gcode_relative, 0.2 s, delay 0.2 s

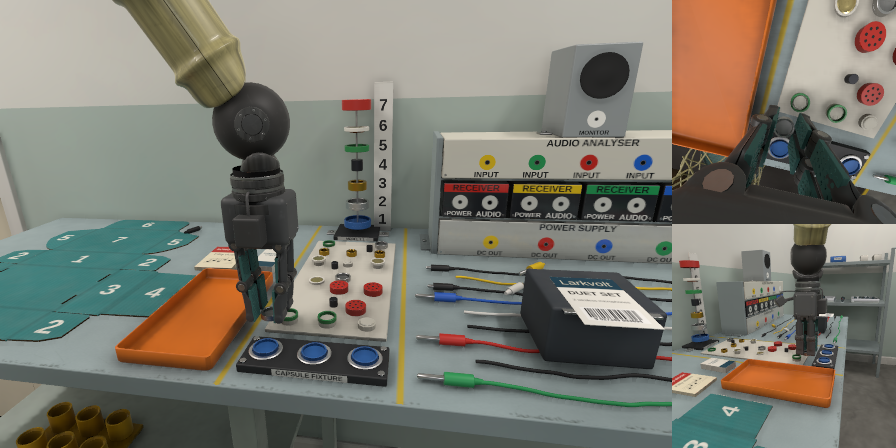R 482 -495 56, -1 -1 -100, -45 -89 1, 24. Base. Camera 5 -450 316, 91 -27 -31, -29 -96 -3

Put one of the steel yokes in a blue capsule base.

G91 G1 X-18.9 Y6.0 Z-2.6 A0.0 B0.0 C0.0 S21.8
